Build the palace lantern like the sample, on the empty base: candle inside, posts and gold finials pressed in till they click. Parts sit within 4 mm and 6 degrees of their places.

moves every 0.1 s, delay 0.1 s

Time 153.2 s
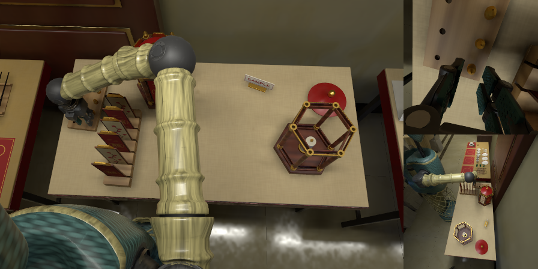C570 R378795369500600499599500487033e477671356

R500500500
hold
R500504500
R501511500
R501517499
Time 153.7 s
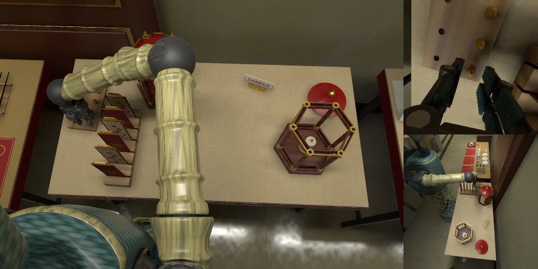C570 R378798369500600500599500487033e477672356

R500519500500501500500
R500517500
R500513500
R500507500
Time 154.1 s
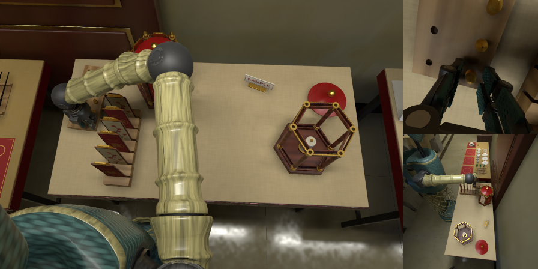C570 R378804369500600499599500486033e475677356

hold
hold
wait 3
R501500499
hold
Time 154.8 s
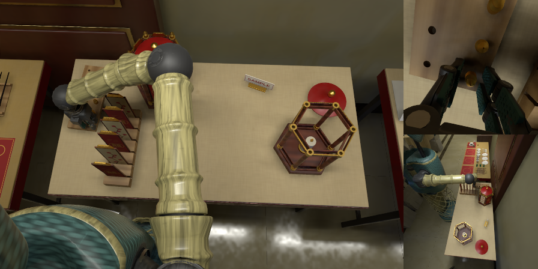C570 R378805369500600500599500486033e475677356

hold
R500500500500500500468
hold
hold
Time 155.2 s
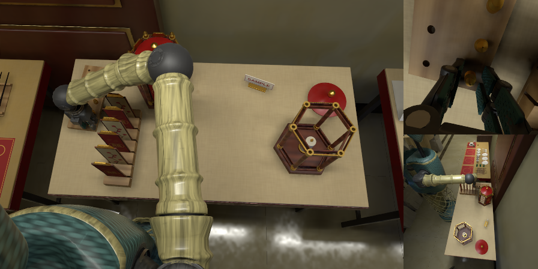C570 R378805369500600500599500486014e475677356

hold
hold
R500493500
R500481500
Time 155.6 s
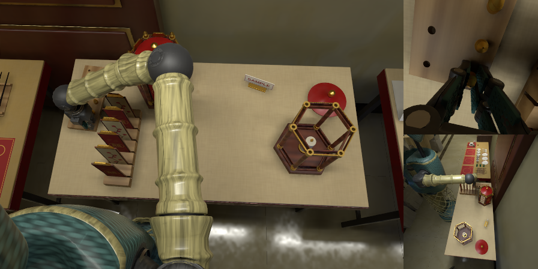C570 R378803369500600500599500486013e476677356

R501464500
R502451500
R504443499
R507439500
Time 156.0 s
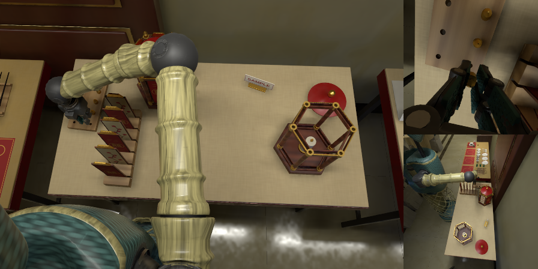C570 R379785369500600500599500486013e481663356

R511438501
R515439500
R522441500
R529445500
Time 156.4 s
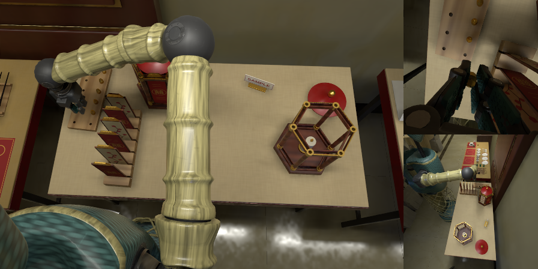C570 R387755369500600500599500487013e492646353

R538453501e543472488
R547462501e550478486
R556474501e555483484
R561486501e556489482
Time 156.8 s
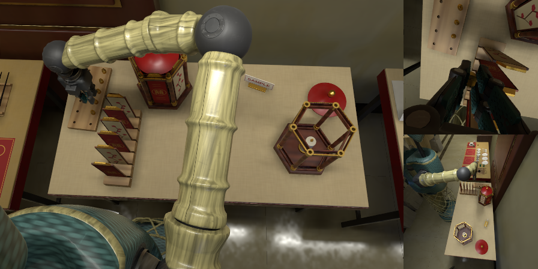C570 R408741370499600500599501487013e513635347

R564495500e556494481
R564499499e555497479
R564500497e554498476
R564500496e554499473
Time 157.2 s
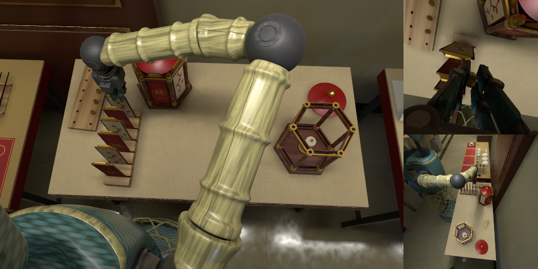C570 R436740369499600500599501487013e538633337

R564500495500500499500e553500470
R564500494e552501467
R564500493e550503465
R562499493
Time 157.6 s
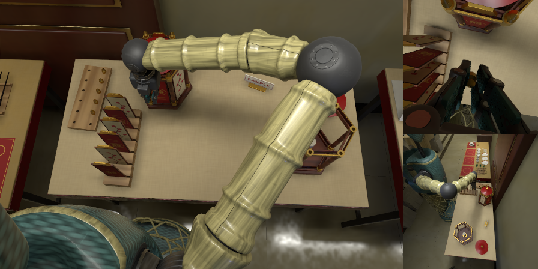C570 R460740367500600500599501487013e561634323

R563500492
R562500492
R563500491
R563500491e541510453
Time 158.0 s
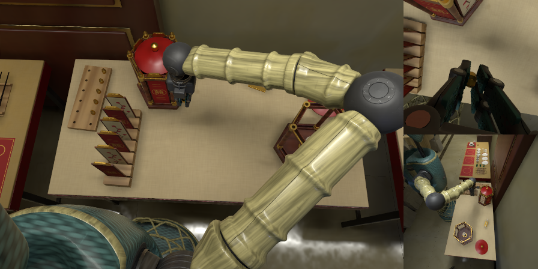C570 R487740363499600500599501487013e581636304

R563500491e538511452
R562500490e534512452
R561499490e532514451
R562499490e529515450
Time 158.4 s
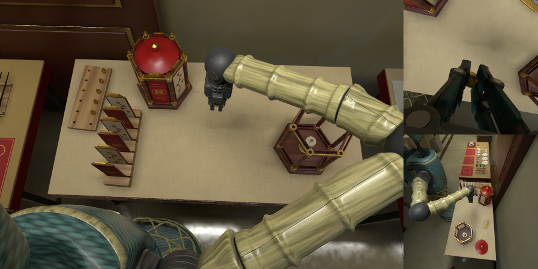C570 R517740359499600500599501487013e597641282

R562500490e526516450
R563500490e522516451
R562499490e519517452
R561500490500500498500e517520454
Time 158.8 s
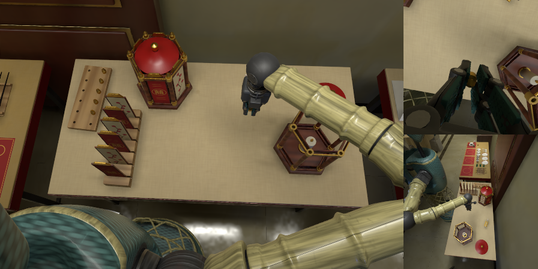C570 R544740354499600500599501487013e608649260

R559499490
R558499490
R555499490
R553499491
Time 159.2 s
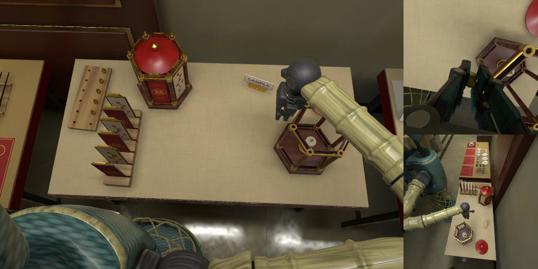C570 R566740350499600500599501487013e613657242

R550499492
R548499493
R544500493
R542500493
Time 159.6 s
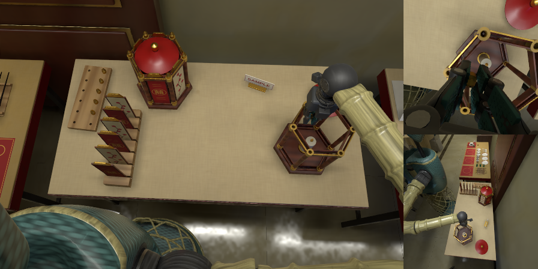C570 R587740347500600500599500487013e615663231

R540499493
R536499493
R533501494
R531501495
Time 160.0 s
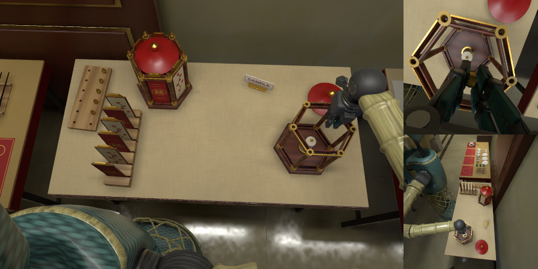C570 R603740344500600500599500487013e615667225

R528501495
R525502495
R522502495
R520502496
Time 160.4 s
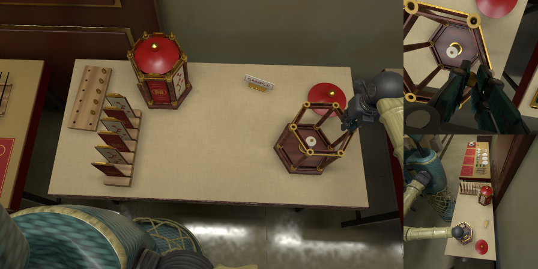C570 R615741341500600500599500487013e615669222

R517504497
R514505498
R508506498
R503507499
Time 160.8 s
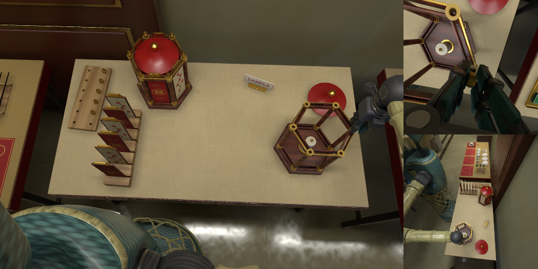C570 R622744340500600500599500487013e615670221

R499506500
hold
hold
hold
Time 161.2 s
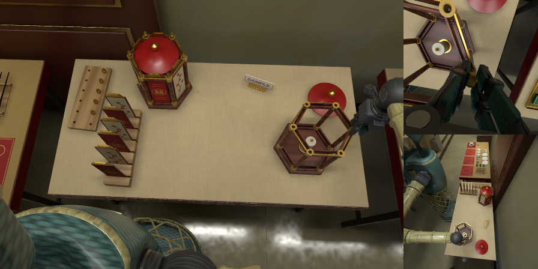C570 R622746340500600500599500487013e615670222

hold
hold
hold
R495499501
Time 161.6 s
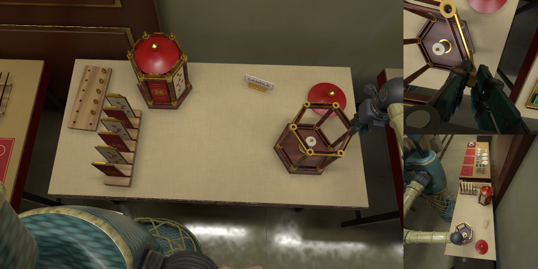C570 R621745340500600500599500487013e615670222

hold
R497499500
hold
hold
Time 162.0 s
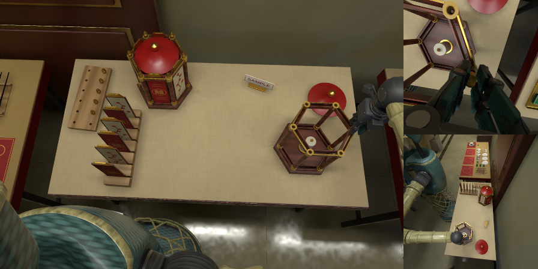C570 R621745341500600500599500487013e615669222

hold
hold
hold
hold
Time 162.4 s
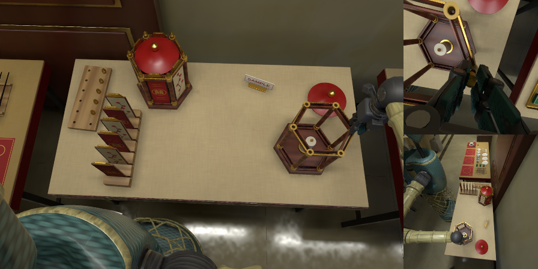C570 R620745341500600500599500487013e615669222

hold
hold
hold
hold
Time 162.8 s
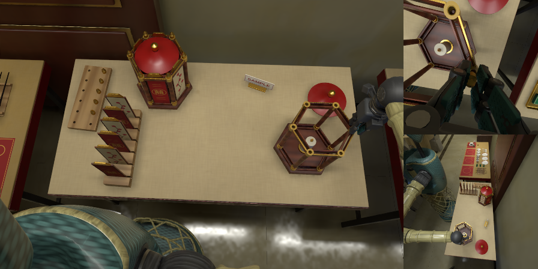C570 R620745341500600500599500487013e615670222

hold
hold
hold
hold
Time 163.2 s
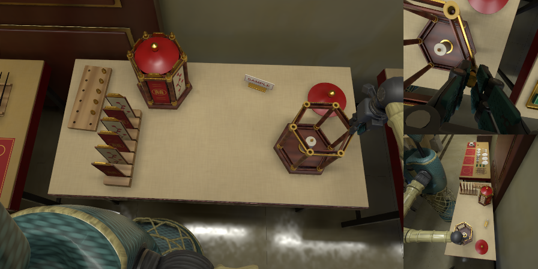C570 R620745341500600500599500487013e615670222

hold
hold
hold
hold
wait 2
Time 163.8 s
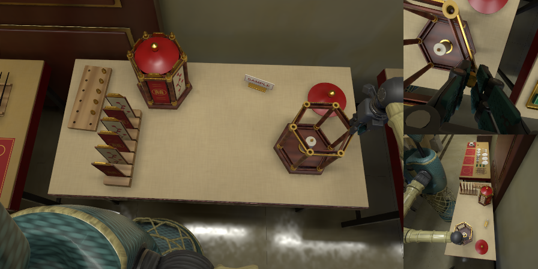C570 R621745340500600500599500487013e615670222

hold
hold
hold
hold
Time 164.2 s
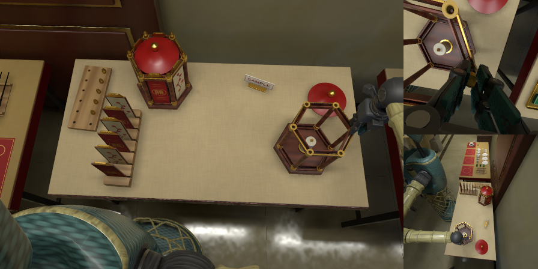C570 R621745340500600500599500487013e615670222

hold
hold
hold
hold
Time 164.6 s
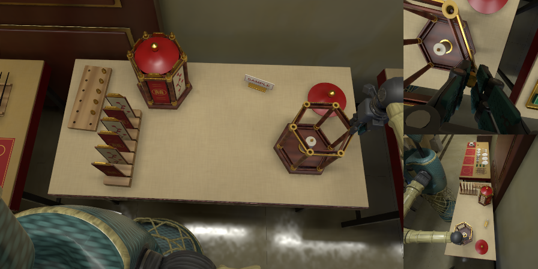C570 R621745340500600500599500487013e615670222

hold
hold
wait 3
R499500499
R500502498
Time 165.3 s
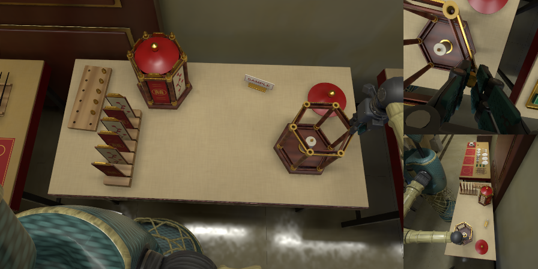C570 R621745340500600500599500487013e615670222

R500504497
R500505498
R500506499
R499506500
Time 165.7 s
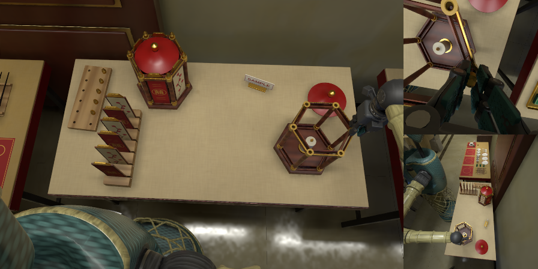C570 R621747340500600500599500487013e615670221

R499506500
R499508500
R500511499
R500513499
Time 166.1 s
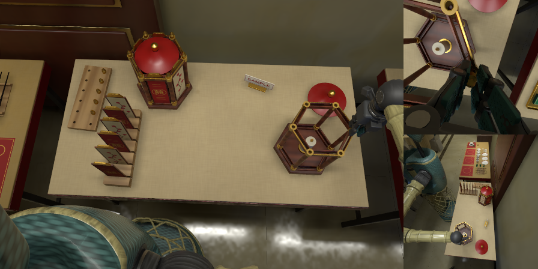C570 R621747340501600500599499487013e615670221

R501516499
R502502501500500500500
R501502500
hold
